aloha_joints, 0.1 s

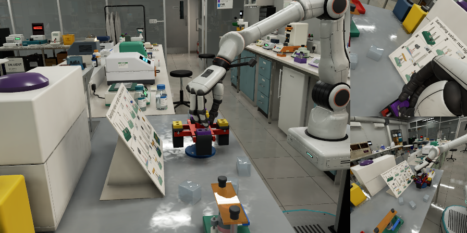R joints -9 3 110 13 38 -44, 617 158 1007, 0 2 -100, 88 47 2, 5, tips 21 51 176, 34 79 178, 9 76 178, -14 61 79, -31 59 72. Torso joints 449. Base. Camera 839 1198 1374, -10 -94 -31, -99 11 -2
[-0.155, 0.058, 1.913, 0.232, 0.669, -0.772, 0.04, 0.021, 0.051, 0.176, 0.034, 0.079, 0.178, 0.009, 0.076, 0.178, -0.014, 0.061, 0.079, -0.031, 0.059, 0.072, 0.449, 0.000, 0.000, 0.000]

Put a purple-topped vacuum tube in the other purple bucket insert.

[-0.157, 0.060, 1.921, 0.241, 0.654, -0.773, 0.00, 0.022, 0.058, 0.175, 0.033, 0.074, 0.176, 0.009, 0.074, 0.177, -0.014, 0.061, 0.079, -0.031, 0.059, 0.072, 0.449, 0.000, 0.000, 0.000]
